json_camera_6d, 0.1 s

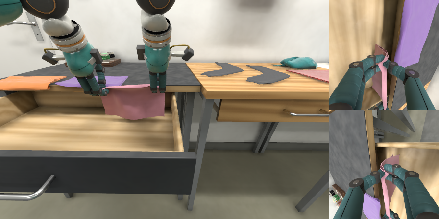R -19 -74 405, -2 50 87, 2 87 -50, 0, tips 0 -5 143, 12 7 145, -12 7 146. L -192 -65 403, 0 50 87, 0 -87 50, 0, tips 0 5 143, 12 -6 145, -12 -6 145. Base. Head 0 29. Camera 943, 0 -88 -48
{"right": {"position": [-0.019, -0.074, 0.405], "rotation": [1.000, -0.010, 0.028, 0.022, 0.866, -0.499], "gripper": 0.000, "thumb": [0.000, -0.005, 0.143], "index": [0.012, 0.007, 0.145], "middle": [-0.012, 0.007, 0.146]}, "left": {"position": [-0.192, -0.065, 0.403], "rotation": [-1.000, -0.001, -0.004, -0.001, -0.868, 0.496], "gripper": 0.000, "thumb": [0.000, 0.005, 0.143], "index": [0.012, -0.006, 0.145], "middle": [-0.012, -0.006, 0.145]}, "base": [0.000, 0.000, 0.000], "head": [0.000, 0.498]}

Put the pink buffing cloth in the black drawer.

{"right": {"position": [-0.019, -0.061, 0.412], "rotation": [1.000, -0.009, 0.028, 0.022, 0.857, -0.514], "gripper": 0.000, "thumb": [0.000, 0.018, 0.129], "index": [0.012, -0.013, 0.135], "middle": [-0.012, -0.013, 0.136]}, "left": {"position": [-0.192, -0.051, 0.407], "rotation": [-1.000, -0.001, -0.004, -0.001, -0.859, 0.512], "gripper": 0.000, "thumb": [0.000, -0.017, 0.129], "index": [0.012, 0.010, 0.136], "middle": [-0.012, 0.012, 0.136]}, "base": [0.000, 0.000, 0.000], "head": [-0.002, 0.498]}
